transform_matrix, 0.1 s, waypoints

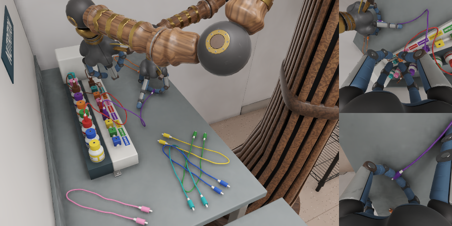R 537 10 861, 0 0 -100, 98 -18 0, 10, tips 0 -14 163, 144 0 160, 0 15 163, -145 0 159. L 634 223 1078, 3 -44 -89, -70 63 -34, 29, tips 0 24 179, 24 0 179, 0 -24 179, -24 0 179. Base. Camera 219 988 1562, 19 -75 -63, -97 -24 1
right matrix: 0.176 0.984 0.000 0.537 0.984 -0.176 -0.002 0.010 -0.002 0.001 -1.000 0.861; gripper: 0.010; thumb: 0.000 -0.014 0.163; index: 0.144 0.000 0.160; middle: 0.000 0.015 0.163; ring: -0.145 0.000 0.159
left matrix: -0.711 -0.703 0.034 0.634 -0.640 0.626 -0.445 0.223 0.292 -0.338 -0.895 1.078; gripper: 0.029; thumb: 0.000 0.024 0.179; index: 0.024 0.000 0.179; middle: 0.000 -0.024 0.179; ring: -0.024 0.000 0.179
base: 0.000 0.000 0.000

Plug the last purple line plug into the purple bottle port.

right matrix: 0.191 0.982 0.001 0.537 0.982 -0.191 -0.001 0.010 -0.001 0.001 -1.000 0.860; gripper: 0.000; thumb: 0.000 0.004 0.146; index: 0.137 0.000 0.165; middle: 0.000 -0.012 0.137; ring: -0.137 0.000 0.166
left matrix: -0.502 -0.842 0.196 0.630 -0.743 0.304 -0.597 0.183 0.443 -0.445 -0.778 1.106; middle: 0.000 -0.025 0.179; ring: -0.024 0.000 0.178
